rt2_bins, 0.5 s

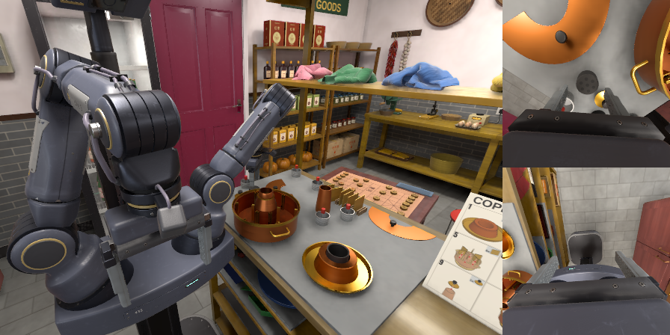R 374 -39 1173, 0 0 -100, 0 -100 0, 110. L -164 545 937, 0 0 -100, 56 -83 1, 70. Base. Camera 664 -105 1458, -73 56 -40, 61 79 -1

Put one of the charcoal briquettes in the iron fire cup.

0 128 128 128 128 128 128 0 128 128 117 128 128 128 94 128 128 128
